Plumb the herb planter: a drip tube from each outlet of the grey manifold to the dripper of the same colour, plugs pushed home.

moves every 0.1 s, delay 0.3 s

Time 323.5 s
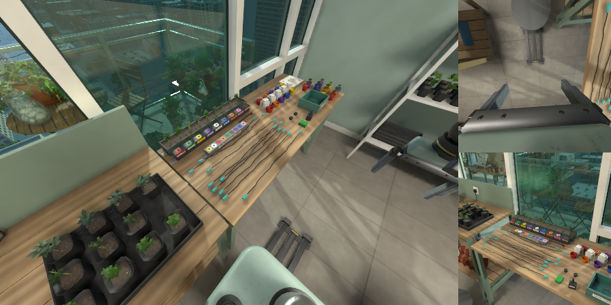C549 R619592307500600500427500568110e559516241 E543550

hold
B502500503
B508500510
B516500520
B525500530
B533499539
B541497547
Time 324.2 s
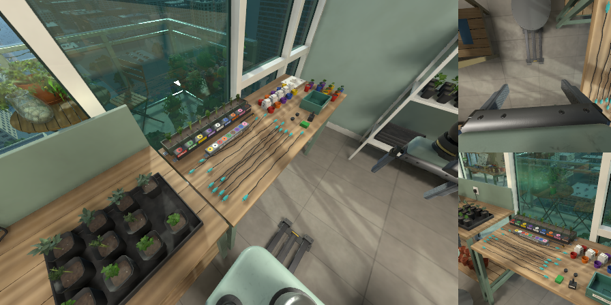C549 R619592307500600500427500568110e558516241 E543550

B547496555
B553494561
B557489567
B561485571
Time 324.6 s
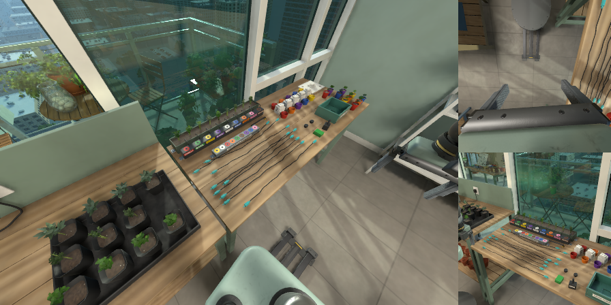C549 R619592307500600500427500568110e557516239 E543550

B563483574
B564478575
B562474575
B560471575
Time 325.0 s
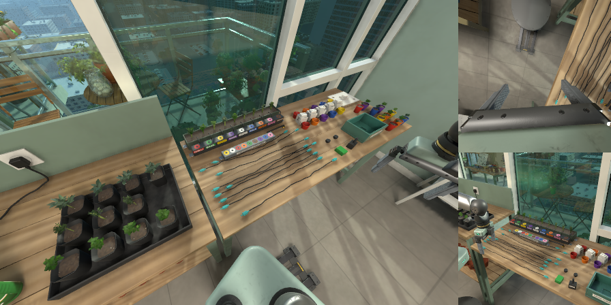C549 R619592307500600500427500568110e556516239 E543550

B556469573
B551468569
B545467563
B538469557
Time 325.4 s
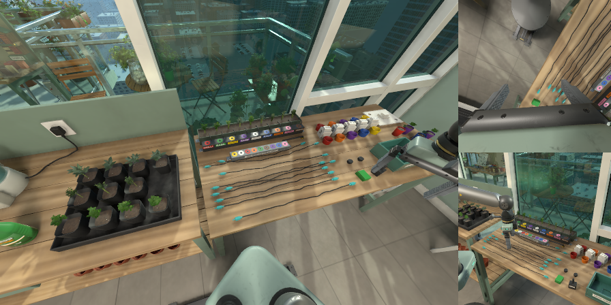C549 R619592307500600500427500568110e556516240 E543550

B532472550
B526475543
B519480534
B513485524
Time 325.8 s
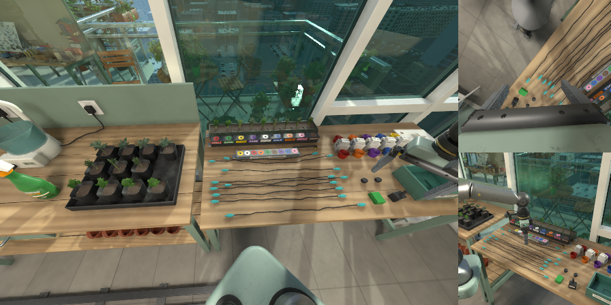C549 R619592307500600500427500568110e556516241 E543550

B508491515
hold
hold
hold
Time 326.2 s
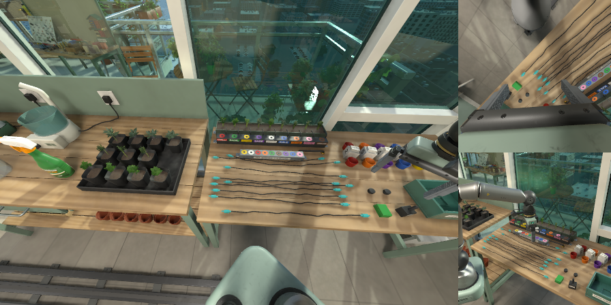C549 R619592307500600500427500568110e558516241 E543550

hold
hold
hold
E490502
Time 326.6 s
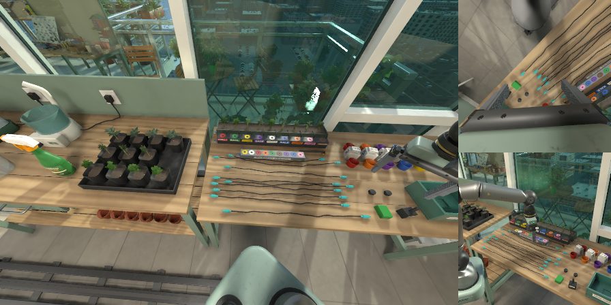C549 R619592307500600500427500568110e559516241 E543550

E464507
E432513
E407518
E399519
E414516
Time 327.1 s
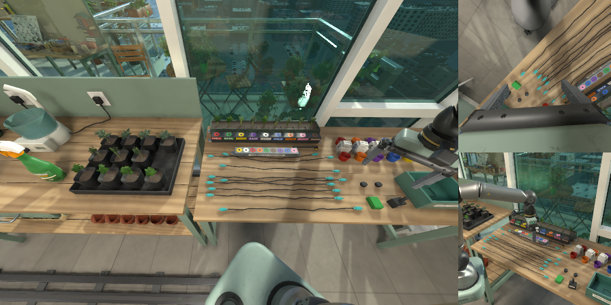C550 R612592317500600500422500562110e558516247 E538551

E445510
hold
hold
hold
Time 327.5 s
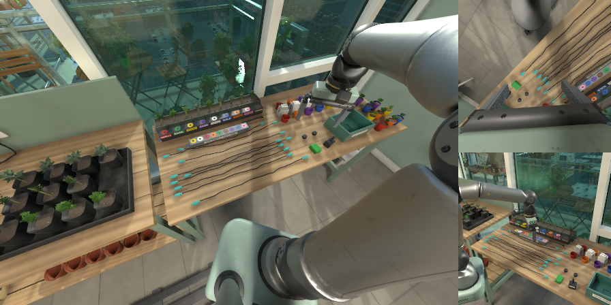C555 R572591356500600500404500527110e549515270 E515555

hold
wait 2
R494501500499501500460
R486501501498503500460
R470503502496506501460
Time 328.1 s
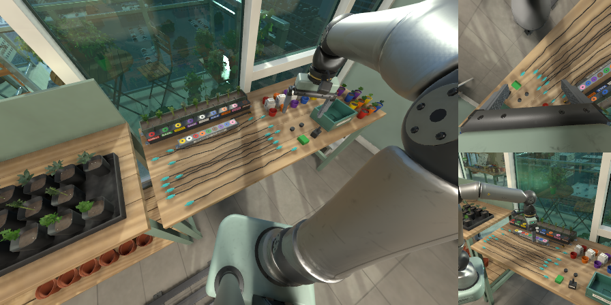C555 R565590360500600500402500521110e547515273 E511556

R456504503493509502460
R445505504491511503460
R440506505491513504460
R438507505491513504479
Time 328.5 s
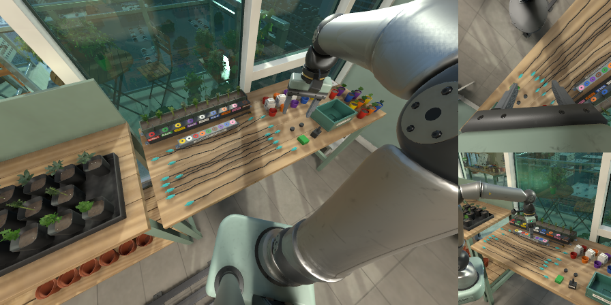C555 R558591361499600497403500526070e547515275 E511556

R437507505491513505500
R437506504491513505500
R437506504492513505500
R436506505492513506500
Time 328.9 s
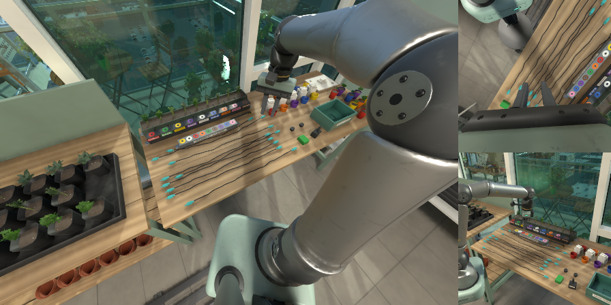C555 R532594363492598484410500543022e546517284 E511556

R436506505492514507500
R437507504493514507500
R437507504493513508500
R436506505493513508500
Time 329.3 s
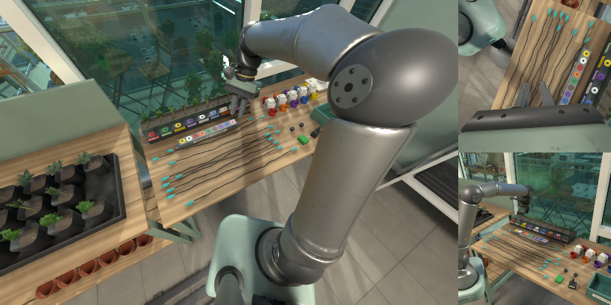C555 R504596365480594474420500560022e542522296 E511556

R436506506494514508500
R436506505494514509500
R436507505495514510500
R437510505496514510500
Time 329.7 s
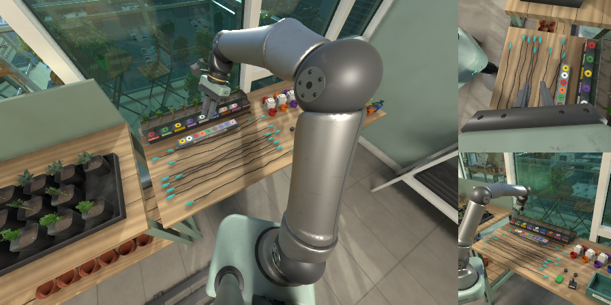C555 R475599367465588468434501575022e536528307 E511556

R439514505496514509500
R445524505496514509500
R453534505497513510500e492518518
R467544504497513511500
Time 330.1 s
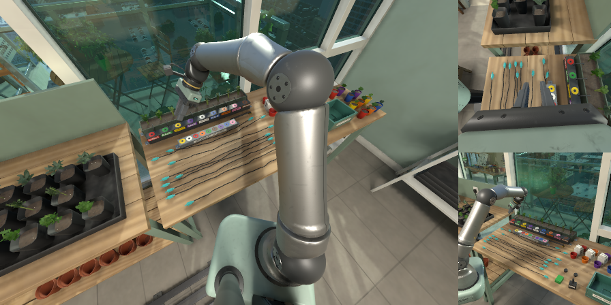C555 R447603369447579470451500587022e528534314 E511556

R480553504498513510500
R491557503499513509500
R497558502499513509500
R502552502499510507500
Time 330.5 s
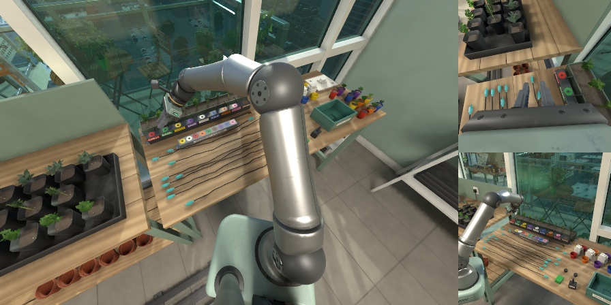C555 R426617371431569477470501595022e523542322 E511556

R503543501500506505500
R502528500501503502500
R501516501
R500506500
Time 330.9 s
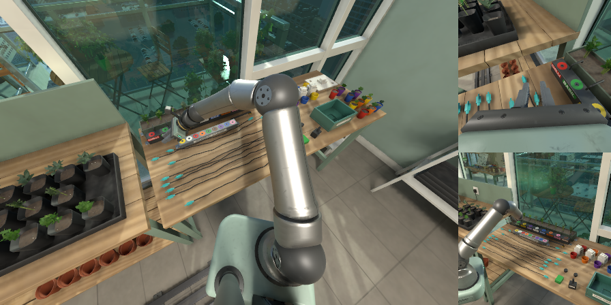C555 R423641372420559489487501599022e529554333 E511556

hold
R501500500
hold
R500501500
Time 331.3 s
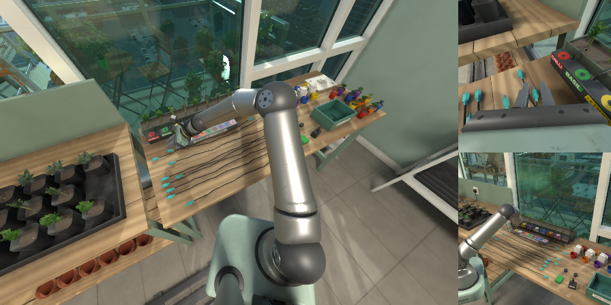C555 R423650372419558491489500599022e531560338 E511556

R500505500500499501500
R500510500500497501500
R500516500500495500500
R499520500500494500500
R499520500500495500500
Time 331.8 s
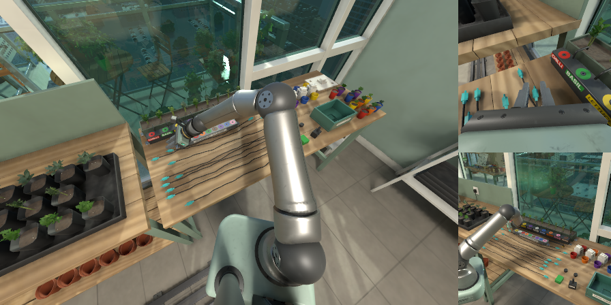C555 R423651372419557490488500599022e531561339 E511556

R500515500
R500510500
R500506501
hold
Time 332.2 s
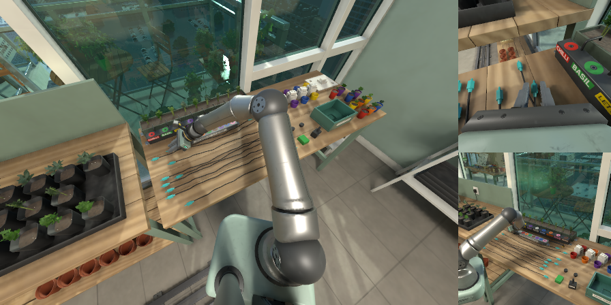C555 R423659371420557484481500598022e529568342 E511556

hold
hold
R500503501500500499478
hold
hold
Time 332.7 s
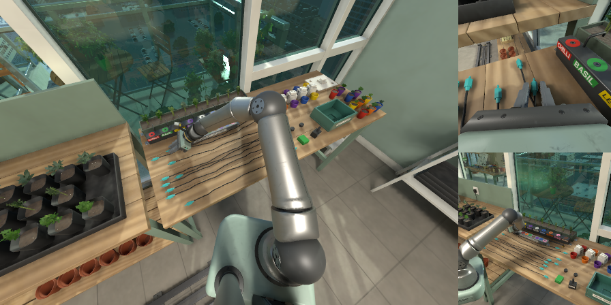C555 R423661372419557484480500598022e529570343 E511556

hold
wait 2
R500497502
R500490502501499498500
R499482501502493495500
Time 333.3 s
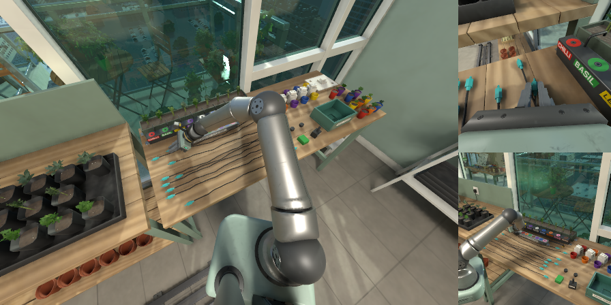C555 R423661371420557483480501598013e528570343 E511556

R498477502504487490500
R497477504506482485500
R497480504508478482500
R496483504510476482500
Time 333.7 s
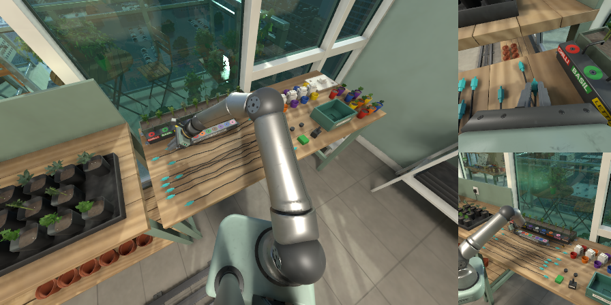C555 R423655372424562479473500596013e525566340 E511556

R496483504511476482500
R496484505513476483500
R495484505515475485500
R495485504516475487500
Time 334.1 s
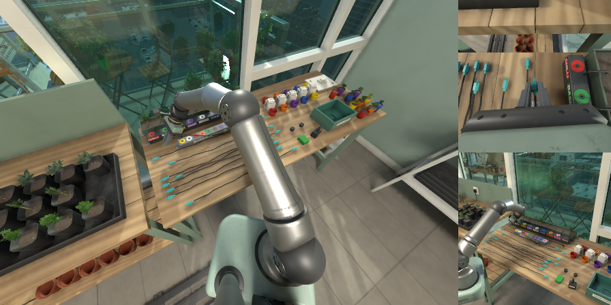C555 R421647374452582468442499582013e507562332 E511556

R495485504517476488500
R496486504518476490500
R496487505519476492500
R496487506520476493500
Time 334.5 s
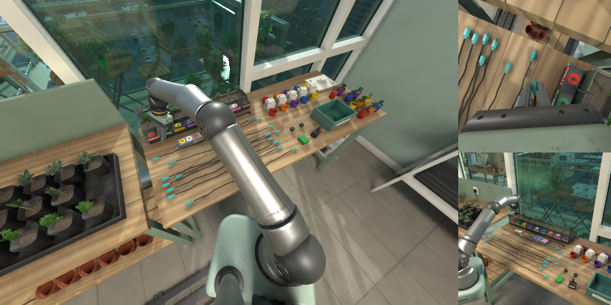C555 R420639376483596476416499555013e492567326 E511556

R496488506521476495500
R497490506521475497500
R499491507520476499500
R499492507520476502500
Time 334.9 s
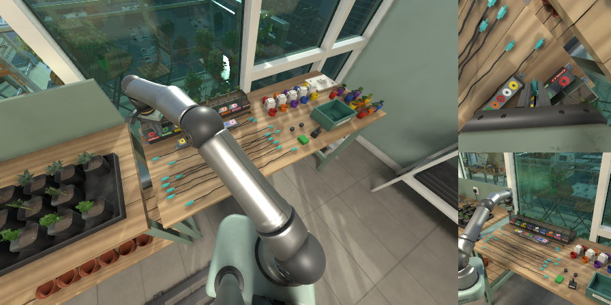C555 R418633378500600503402499520013e485563318 E511556

R499493509520476504500
R499494512519477505500
R499499517517480505500
R498508525512486504500
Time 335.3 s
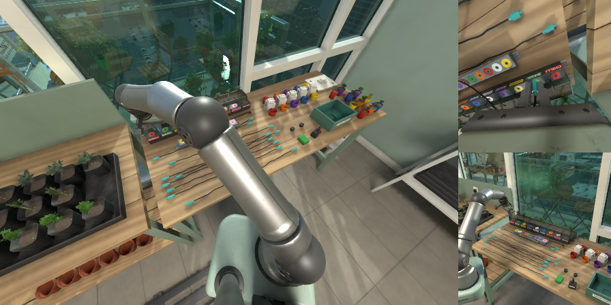C555 R417630382493594533402499482013e488550309 E511556

R496518531506492503500
R495526527503496502500
R496528517
R497521508
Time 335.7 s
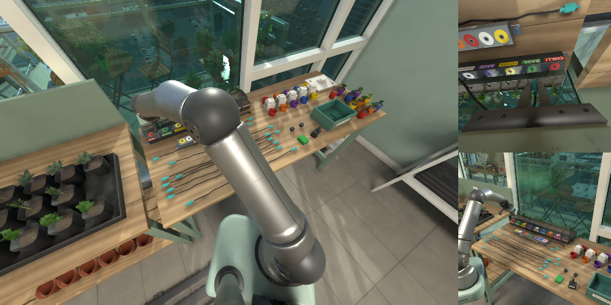C555 R416631391477584549410500456013e493544307 E511556

R498512504
R499504501
hold
hold
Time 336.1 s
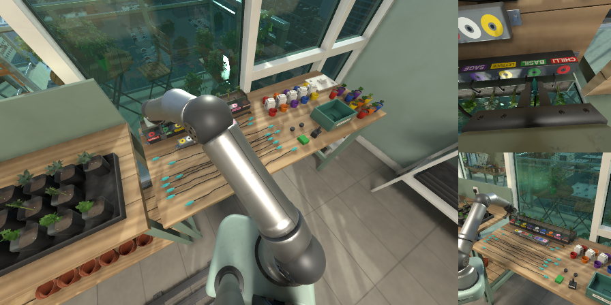C555 R415641398474583550411500454013e490552313 E511556

hold
R501505500
R501509499
R500508499
R500505500
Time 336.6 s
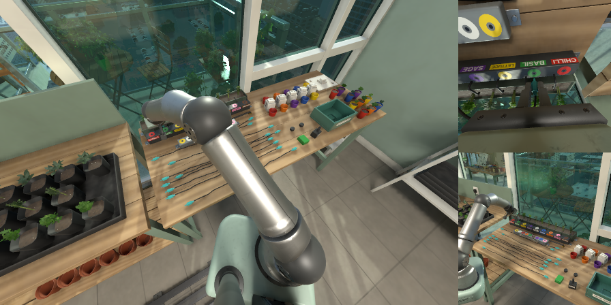C555 R415642398474583550411500454013e489553313 E511556

R500506500
R500508500
R500512499498500499500
R501518499497500498500
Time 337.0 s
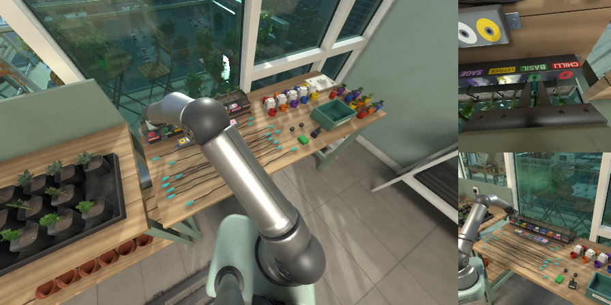C555 R415645398474583550411500454013e488554314 E511556

R502523498496500498500
R502528497495500497500
R502528497
R502523497
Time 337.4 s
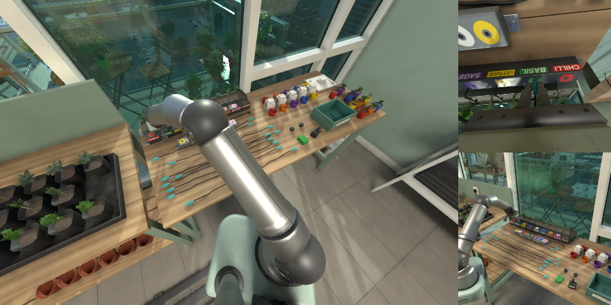C555 R414648398474583550411499454013e487556315 E511556

R501510499498500498500
R500498500500500500500
R500496500501500500500
R500495501
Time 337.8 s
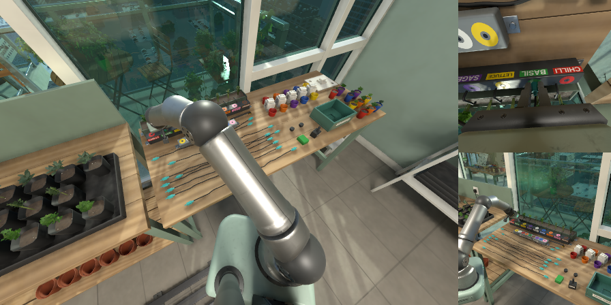C555 R414649398474583549411499454013e487556315 E511556

hold
hold
R500500500500500500500
hold
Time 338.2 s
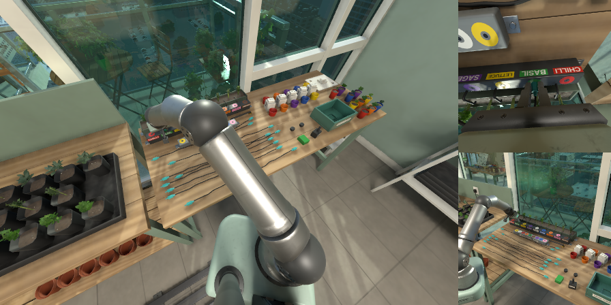C555 R415649397474583549411500454013e488556314 E511556

hold
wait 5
R500500500500500500510
hold
hold
